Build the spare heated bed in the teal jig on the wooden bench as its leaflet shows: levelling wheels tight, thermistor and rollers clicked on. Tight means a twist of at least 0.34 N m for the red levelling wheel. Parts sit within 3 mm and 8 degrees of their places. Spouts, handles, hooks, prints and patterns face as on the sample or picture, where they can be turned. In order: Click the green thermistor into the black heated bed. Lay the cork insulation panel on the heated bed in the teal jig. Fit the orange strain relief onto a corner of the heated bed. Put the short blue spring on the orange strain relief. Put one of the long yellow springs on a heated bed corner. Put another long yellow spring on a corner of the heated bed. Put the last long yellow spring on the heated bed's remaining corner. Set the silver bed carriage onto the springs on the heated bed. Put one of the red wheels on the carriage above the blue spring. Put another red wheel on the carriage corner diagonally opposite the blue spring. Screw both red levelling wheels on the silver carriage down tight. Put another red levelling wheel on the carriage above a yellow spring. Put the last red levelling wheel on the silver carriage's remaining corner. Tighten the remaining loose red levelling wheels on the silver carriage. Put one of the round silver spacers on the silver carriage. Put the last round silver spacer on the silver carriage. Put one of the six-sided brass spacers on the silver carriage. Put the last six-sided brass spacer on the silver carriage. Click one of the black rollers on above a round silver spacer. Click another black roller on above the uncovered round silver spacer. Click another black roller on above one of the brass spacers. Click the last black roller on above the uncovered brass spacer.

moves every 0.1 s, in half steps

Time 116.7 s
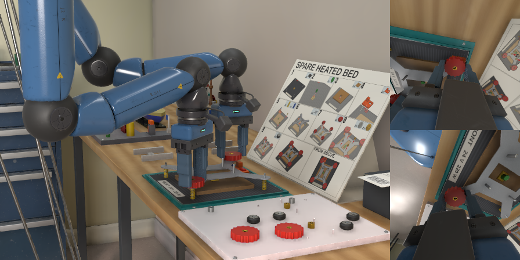C512 R499593560500600501561500580050e436546512 L523592617501600500596499529049e443535615

R500498500500604500500 L500500500500602500500
R502498499500604500500 L500500500501602502500
R502498499500602500500 L500500500501604502500
R502498499500602500500 L498500501501604502500
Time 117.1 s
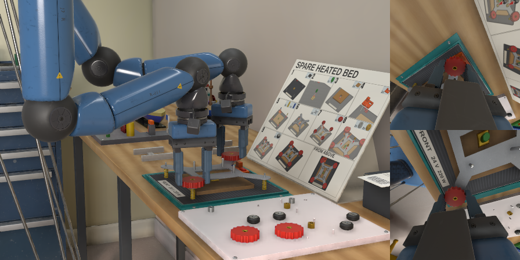C512 R499593559500600500599500513050e436546511 L523592617500600500588500452049e443535615

R500498500500602500500 L498500501501602502500
R501498502500602500500 L501500502501602502500
R501498502500604500500 L501500502501602502500
R502498499500602500500 L498500501501602502500
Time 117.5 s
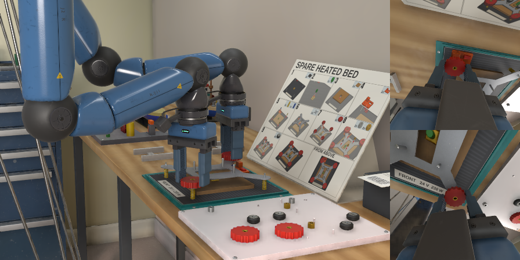C512 R499593560501600500579500439050e436546511 L523592617500600499528499404049e443535615

R502498499500602500500 L498500501500604500500
R502498499500604500500 L500500500500604500500
R502498499500602500500 L501500502500602500500
R502498499500602500500 L501500502502602499500
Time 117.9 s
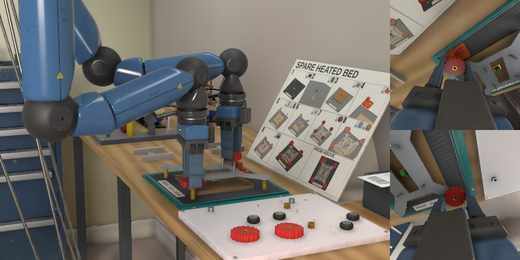C512 R499593559500600500513500401050e436546512 L523592617500600499452499412049e443535615

R502498499500602500500 L501500502502602499500
R502498499500602500500 L501500502502602499500
R502498499500604500500 L501500502502602499500
R502498499500604500500 L501500502502602499500
